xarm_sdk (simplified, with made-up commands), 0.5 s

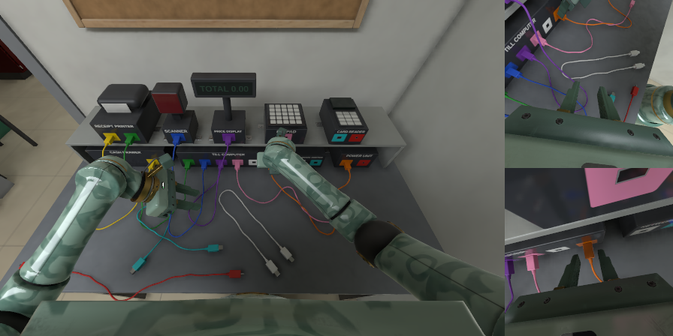R 559 -70 65, 51 0 -86, -1 -100 0, 34. L 370 158 151, 18 -61 -77, -96 -28 -1, 34. Base. Head 0 53. Camera 120 0 628, 60 0 -80, 0 -100 0
right.set_servo_cartesian([558.9, -70.0, 65.1, -180.0, -30.7, -0.3])
right.set_gripper_position(260)
left.set_servo_cartesian([369.6, 158.0, 150.9, -179.6, -39.7, -74.1])
left.set_gripper_position(262)
base.move(0.0, 0.0, 0.0)
head.move(0.0, 53.1)

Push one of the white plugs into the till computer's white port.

right.set_servo_cartesian([464.4, -111.6, 115.8, -180.3, -22.4, 5.2])
left.set_servo_cartesian([325.4, 43.1, 123.0, -179.6, -36.8, -103.8])
